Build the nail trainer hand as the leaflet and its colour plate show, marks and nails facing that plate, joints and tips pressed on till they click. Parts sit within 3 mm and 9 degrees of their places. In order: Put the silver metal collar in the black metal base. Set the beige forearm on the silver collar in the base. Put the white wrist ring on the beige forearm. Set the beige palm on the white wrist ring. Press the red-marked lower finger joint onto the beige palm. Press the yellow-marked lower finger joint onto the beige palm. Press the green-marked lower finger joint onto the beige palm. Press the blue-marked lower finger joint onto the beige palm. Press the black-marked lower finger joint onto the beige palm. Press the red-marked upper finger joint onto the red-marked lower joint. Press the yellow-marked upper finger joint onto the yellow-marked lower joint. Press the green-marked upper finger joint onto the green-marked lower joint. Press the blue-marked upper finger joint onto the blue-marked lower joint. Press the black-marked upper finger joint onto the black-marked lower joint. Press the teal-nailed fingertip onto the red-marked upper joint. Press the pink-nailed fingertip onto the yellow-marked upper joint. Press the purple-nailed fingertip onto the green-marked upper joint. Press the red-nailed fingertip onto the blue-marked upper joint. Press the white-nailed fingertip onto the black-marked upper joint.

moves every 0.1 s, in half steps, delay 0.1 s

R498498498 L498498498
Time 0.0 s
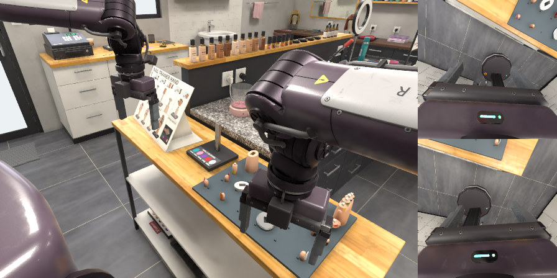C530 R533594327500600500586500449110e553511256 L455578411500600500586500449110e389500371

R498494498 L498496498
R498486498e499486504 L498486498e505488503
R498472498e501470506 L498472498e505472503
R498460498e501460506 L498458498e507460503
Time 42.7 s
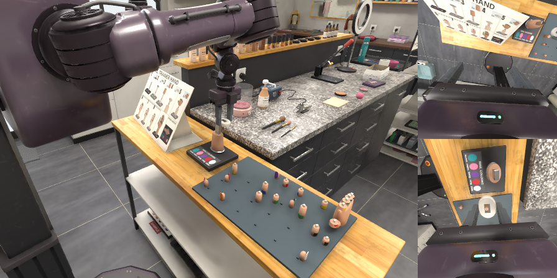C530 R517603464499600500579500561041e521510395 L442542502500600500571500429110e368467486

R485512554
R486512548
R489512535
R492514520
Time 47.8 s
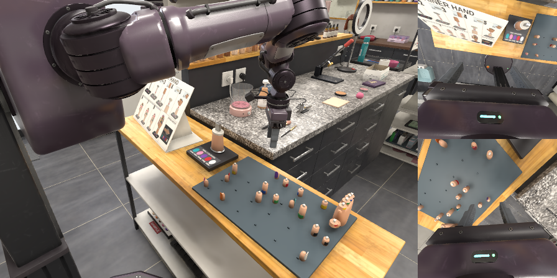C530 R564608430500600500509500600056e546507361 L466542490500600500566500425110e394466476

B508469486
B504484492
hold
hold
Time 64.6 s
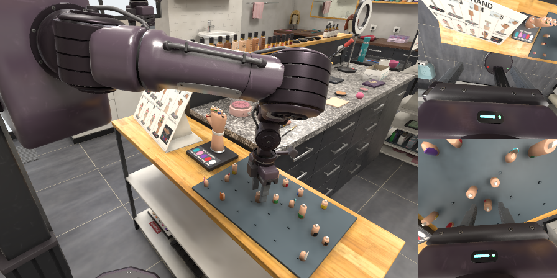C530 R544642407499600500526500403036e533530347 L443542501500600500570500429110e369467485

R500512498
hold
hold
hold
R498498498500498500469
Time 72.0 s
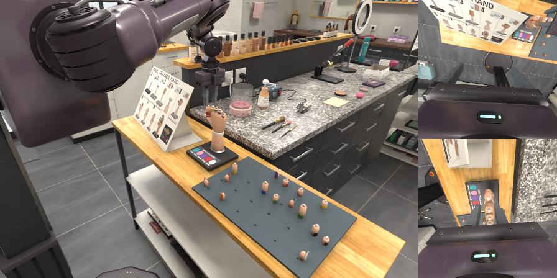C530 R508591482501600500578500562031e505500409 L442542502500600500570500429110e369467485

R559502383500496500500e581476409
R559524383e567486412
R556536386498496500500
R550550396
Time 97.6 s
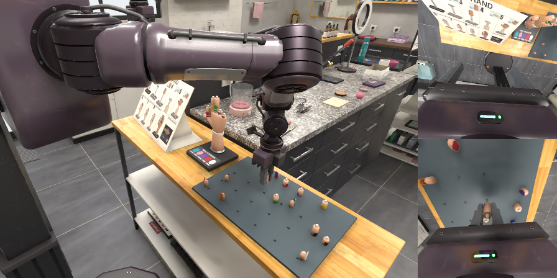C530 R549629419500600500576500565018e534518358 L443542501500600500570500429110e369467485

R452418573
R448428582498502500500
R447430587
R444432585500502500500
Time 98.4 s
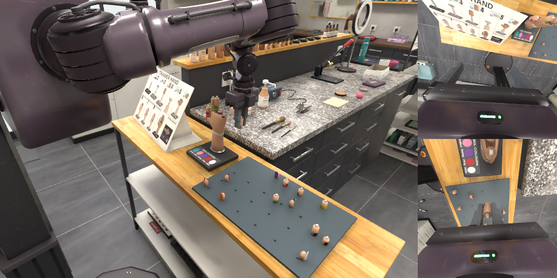C530 R528596454500600500578500563018e524502386 L443542501500600500570500429110e369467485

R451436578e440460574
R457446566502502500500e440466566
R466454552e449478551
R475466536e462492541
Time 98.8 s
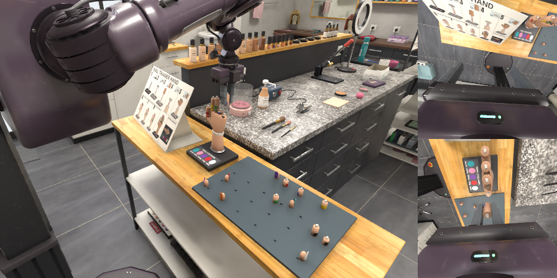C530 R518583471500600500579500561018e512494399 L442543501500600500570500429110e369467485

R484476522
R492488510
R498496500
hold
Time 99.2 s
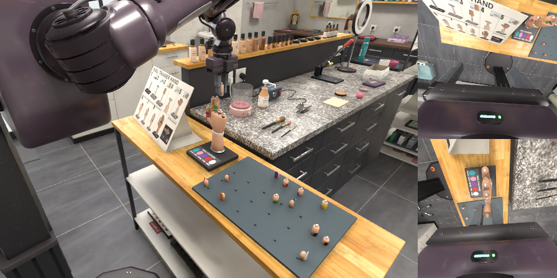C530 R515579476500600500579500561018e509493402 L442542501500600500570500429110e369467485

R499500496500502500500
hold
hold
hold
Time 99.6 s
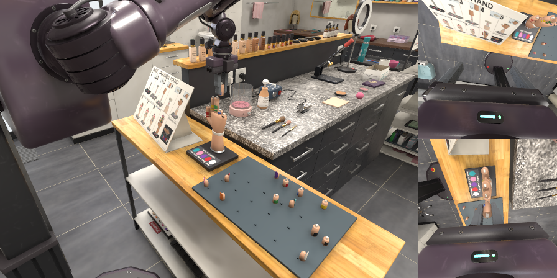C530 R515579476500600500579500561018e509493402 L442542501500600500570500429110e369467485

hold
R503500493
R502500491
hold
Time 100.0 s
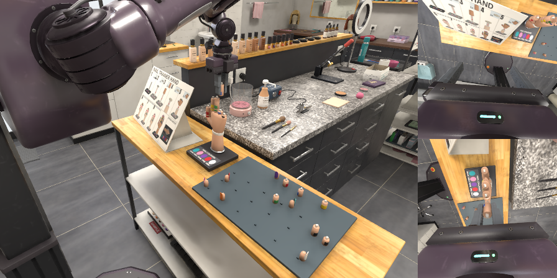C530 R515579476500600500579500561018e509493402 L442542501500600500570500429110e369467485

hold
hold
R499522496500498500500
R499546494500496500500
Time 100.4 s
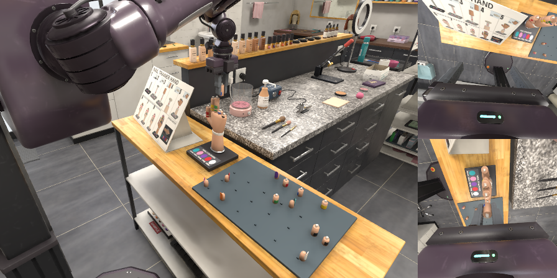C530 R515581476500600500579500561018e510494402 L442542501500600500570500429110e369467485

R499550494
R501542496
R499534496
R499526496
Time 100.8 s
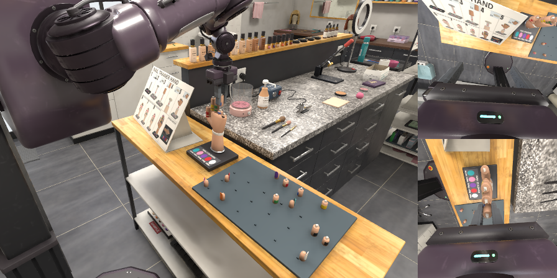C530 R515591476500600500578500562018e511500403 L443542501500600500570500429110e369467485

R499518496
R499514496
hold
hold
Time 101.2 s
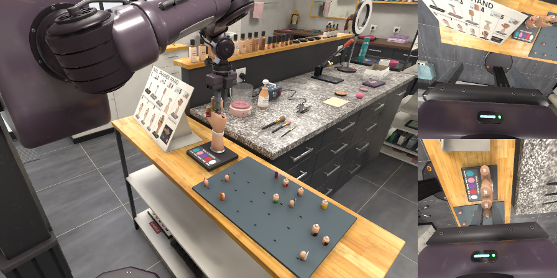C530 R515593476500600500578500562018e511501403 L442542501500600500570500429110e369467485

hold
R501510494
R501514494
R499518494
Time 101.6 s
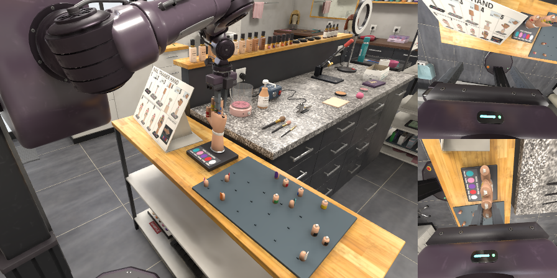C530 R515594476500600500578499562018e511502404 L442542501500600500570500429110e369467485

R499520494
R501518494
hold
hold
R501506494498500500511
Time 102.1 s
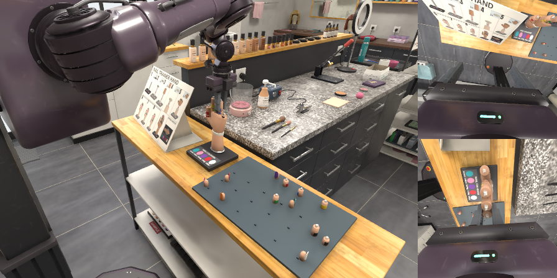C530 R515595476500600501578499562018e511503404 L442542501500600500570500429110e369467485

R501502494
R501500494
R499500494500500500500
hold
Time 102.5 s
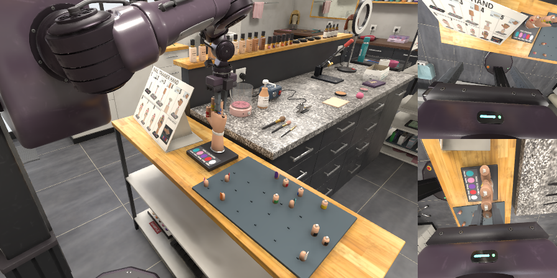C530 R515595476500600500578500562019e511502404 L443543502500600500570500429110e369467485

R499494494
R499462496
R502434491500498500500e492462493
R517432466500490500500e508454472
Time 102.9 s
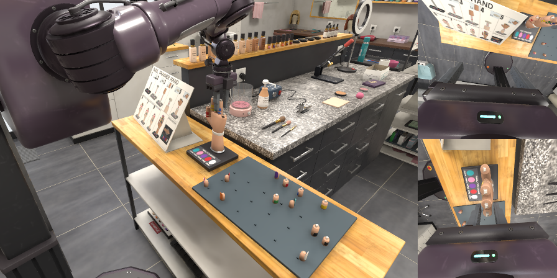C530 R515590476500600500578500562029e511498402 L443542501500600500570500429110e369467485

R536450437500480500500e530462447
R553490413500472500500e544478429
R563528399500466500500
R564544397500464502500
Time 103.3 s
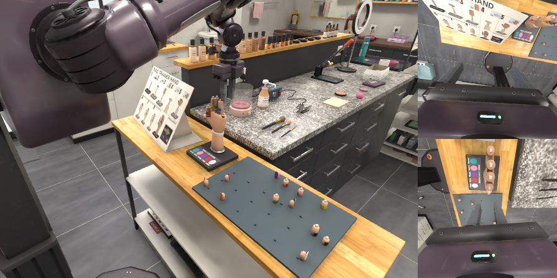C530 R524584461501600500566500575029e520492387 L442542501500600500570500429110e369467485

R560544397500466502500
R558544398500466500500e539522420
R559542400500464498500e535532421
R560544397500464500500e529536422
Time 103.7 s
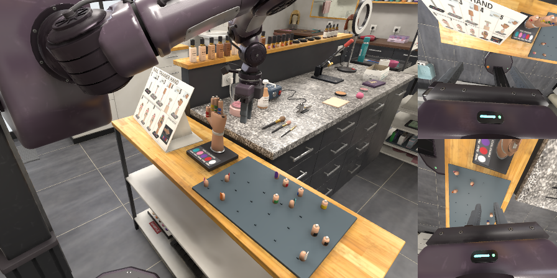C530 R538594439500600500544500590029e529496367 L443542501500600500570500429110e369467485

R560544397500466500500e524546421
R560544397500466500500e517544425
R560544397500464500500e510540429
R561542399500464498500e504538432
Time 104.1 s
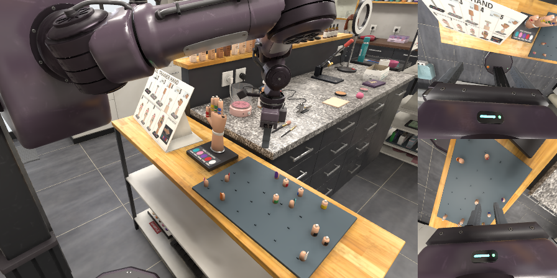C530 R551604417499600500518500598029e533505348 L443542501500600500570500429110e369467485

R559542400500466498500e499536439
R559542400500466500500e496538444
R559542400500464500500e494534452
R559544402500464498500e493534457
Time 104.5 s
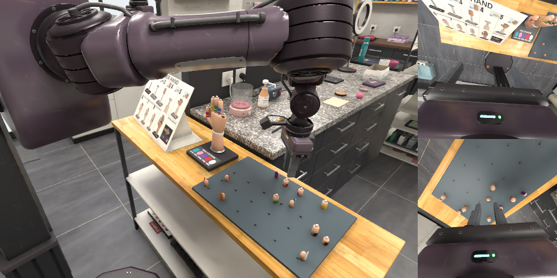C530 R565614394499600500492500600029e532513334 L443542501500600500570500429110e369467485

R556544407500466498500
R545546423500474500500
R532548446500480500500e500526500 Le507500503
R515542472500488498500e504528507
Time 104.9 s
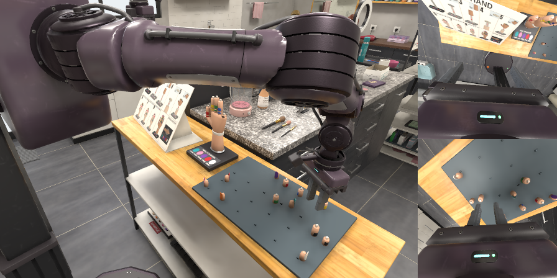C530 R577624376499600500470500595029e531519330 L443542501500600500570500429110e369467485

R504534489
R498516498
hold
R496498501
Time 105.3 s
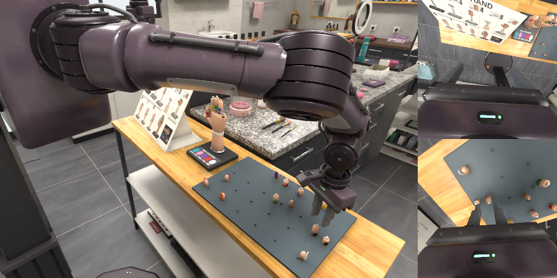C530 R578631373500600500466500594029e531521330 L443542501500600500570500429110e369467485

hold
hold
hold
hold
R495496503
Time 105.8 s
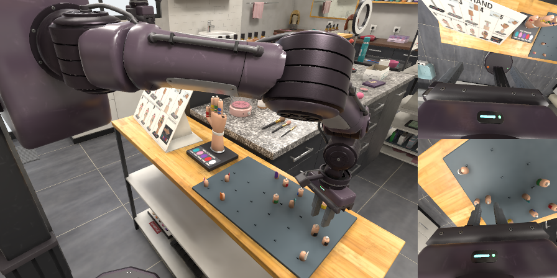C530 R578631373500600500466500594029e531521330 L443542501500600500570500429110e369467485

R495496505
R496496503
hold
hold
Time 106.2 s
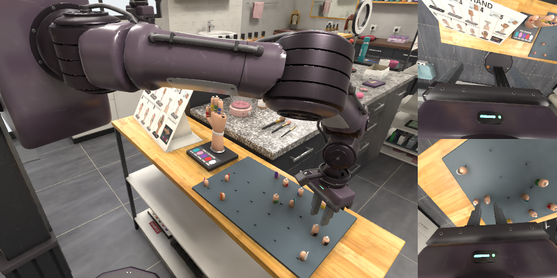C530 R578631374500600500466500594029e531521330 L443542501500600500570500429110e369467485

R498498500500500500496
hold
R496498499
hold
hold
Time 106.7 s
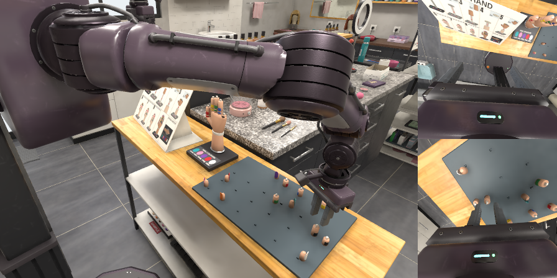C530 R578631374500600500466500594024e531521330 L443542501500600500570500429110e369467485

hold
R498500500
R498516500500494500500
R498536500500488500500
R498546498
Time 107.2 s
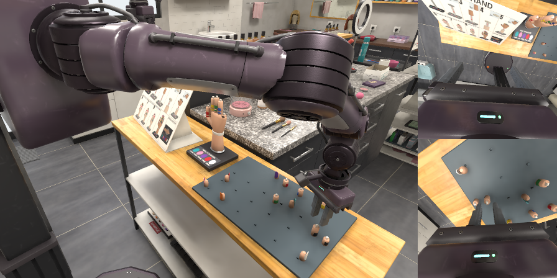C530 R578633374500600500464500593025e532523333 L443542501500600500570500429110e369467485

R498546498
R496536501
R496524501
R496512499
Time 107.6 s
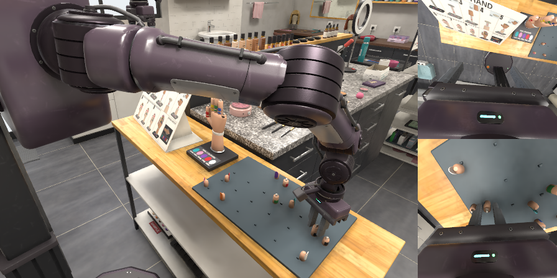C530 R578643374500600500462500592025e532527336 L443542501500600500570500429110e369467485

hold
hold
hold
R498498500500500500476
hold
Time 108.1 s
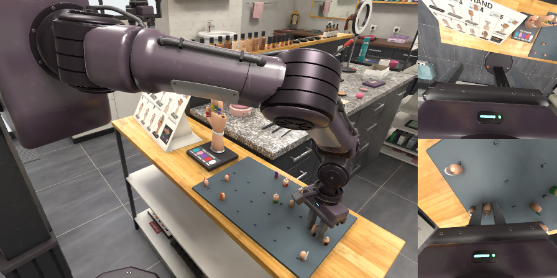C530 R578644374500600500462500592025e532528336 L443542501500600500570500429110e369467485

hold
hold
hold
R498496498
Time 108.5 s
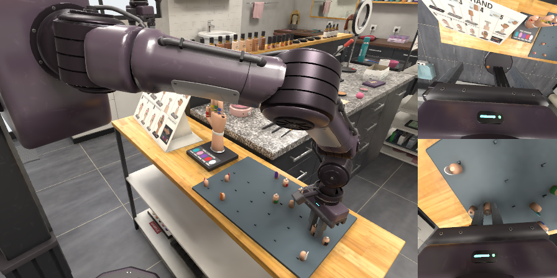C530 R578644374500600500462500592016e532528337 L443542501500600500570500429110e369467485

R498482498
R496452501
R490422510500504500500
R479402529500510500500
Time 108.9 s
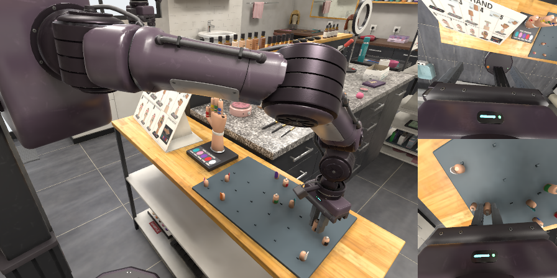C530 R577635375500600500463500593016e531523332 L443542501500600500570500429110e369467485

R466404552500520500500e499464494
R450424574498530500500e508472517
R442440592498534500500
R439446599500536500500
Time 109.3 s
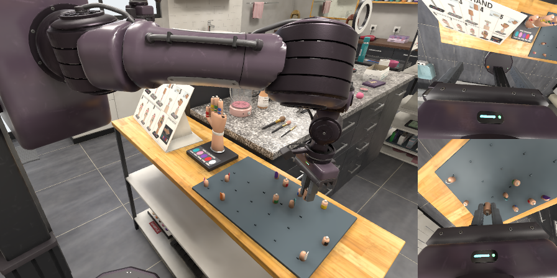C530 R568618390501600500482500598016e532517333 L443542501500600500570500429110e369467485

R438450595500536500500
R438450593500536500500
R438448595500536502500e507468574
R438448595500538502500e503454583
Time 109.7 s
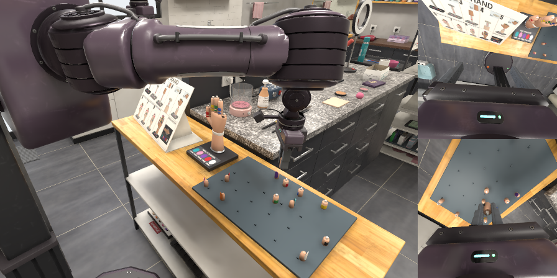C530 R555607411500600500510500600016e534513345 L443542501500600500570500429110e369467485

R438448595500538500500e496450589
R438450595500536500500e490458590
R438448595500536500500e484464589
R440448592500538500500e478466590
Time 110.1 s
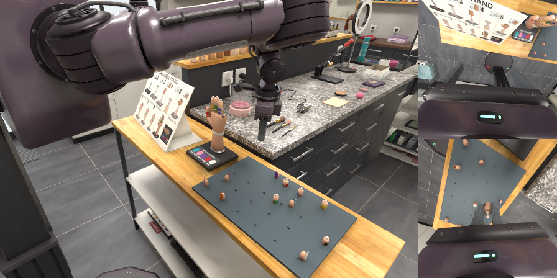C530 R542596433500600500537500593016e532504363 L443542501500600500570500429110e369467485

R440450592500538500500e468460592
R440450592502536500500e460460592
R440450592502536500500e453466589
R441450590500536502500e443466590
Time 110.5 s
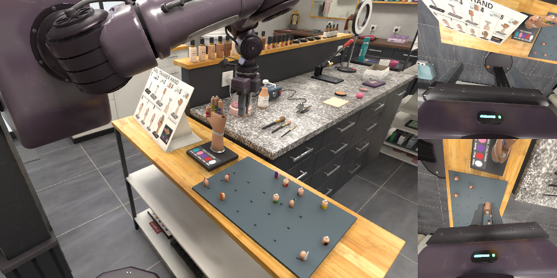C530 R529585454500600500562500579016e524495382 L443542501500600500570500429110e369467485

R446456583500534500500e442478584
R454466571502528500500e448492572
R466486552502522500500e457498556
R483508526500512500500e473504536
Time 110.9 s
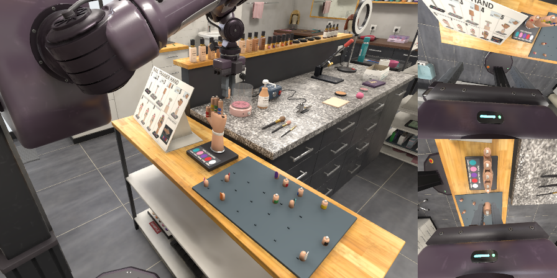C530 R519578470500600500577500563016e513491397 L442542502500600500570500429110e369467485

R493516508e488510521
R498510498502502500500
hold
hold
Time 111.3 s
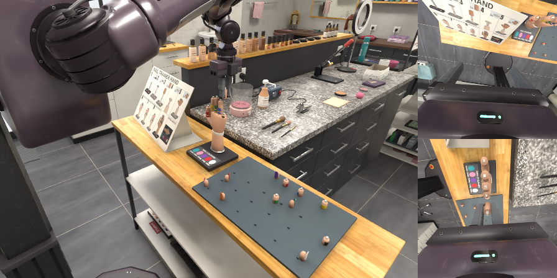C530 R518580472500600500579500561016e512492398 L443542501500600500570500429110e369467485

hold
hold
hold
R503500493
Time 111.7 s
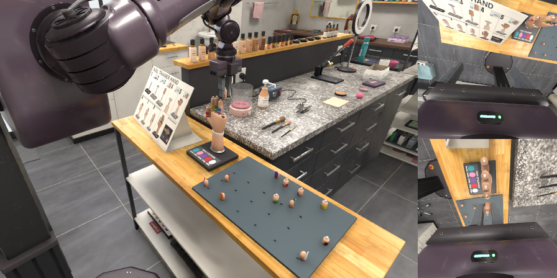C530 R518580472500600500579500562016e512492398 L442542501500600500570500429110e369467485

R502502491
hold
hold
hold
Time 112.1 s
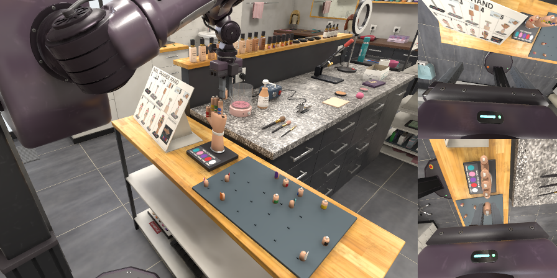C530 R518581471500600500579500562016e512492398 L443542501500600500570500429110e369467485

R499516496500496500500
R499534496500490500500
R499540496
R501538496500496500500
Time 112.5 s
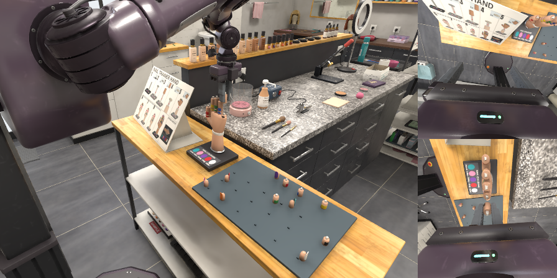C530 R518587471500600500576500565016e513495399 L442542501500600500570500429110e369467485

R501534496
R499528496
R499520496
R499516496
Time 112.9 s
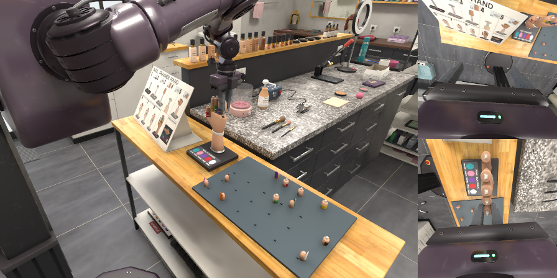C530 R518593471500600500575500566016e513499400 L442542501500600500570500429110e369467485

R499514496
R499512496
R499508496
hold
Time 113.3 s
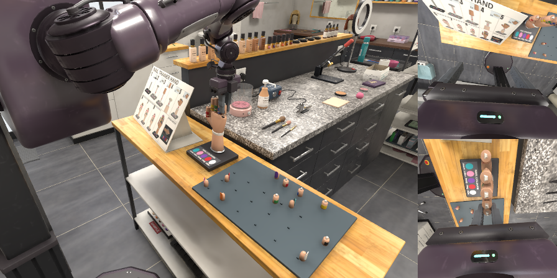C530 R518595471501600500575500566016e514500400 L442542501500600500570500429110e369467485

hold
R499510496
R499514496
R499518496
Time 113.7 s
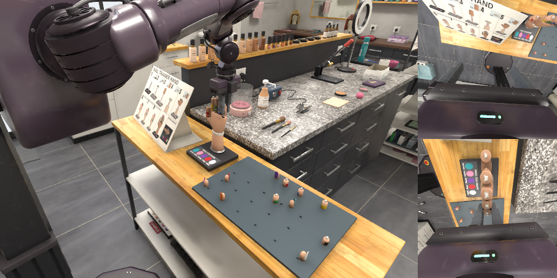C530 R518596471501600500576499566016e514500400 L442542501500600500570500429110e369467485

R499520496
hold
hold
R497506496500500502514
R497500496
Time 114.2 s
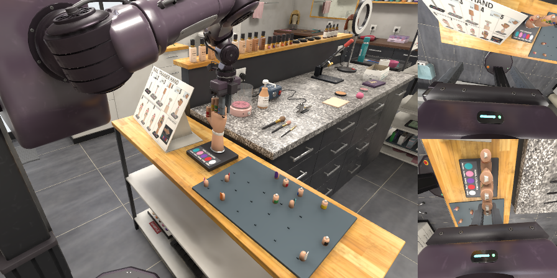C530 R518597471501600500575500566016e514501400 L442542501500600500570500429110e369467485

R499500496
hold
hold
R499492494
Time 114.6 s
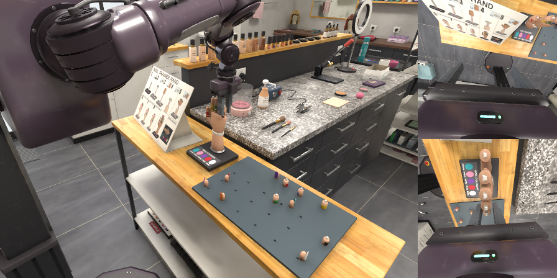C530 R518597471500600500575500566030e514501400 L443543501500600500570500429110e369467485

R502466491500496500500
R511442485500488500500e494464491
R539448463500464500500e504456473
R567468439500438500500e519464455
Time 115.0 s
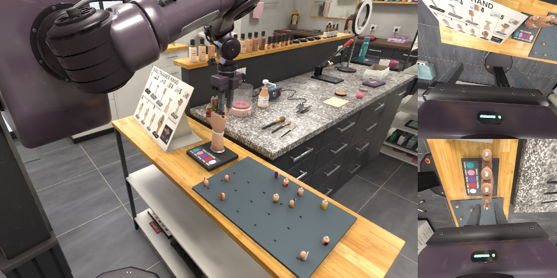C530 R520589469500600500570500572030e515494396 L442542501500600500570500429110e369467485

R583496426500424500500e536494446
R584520423500420500500e542522448
R581544428500424500500e540538455
R574560433500428500500e535546462
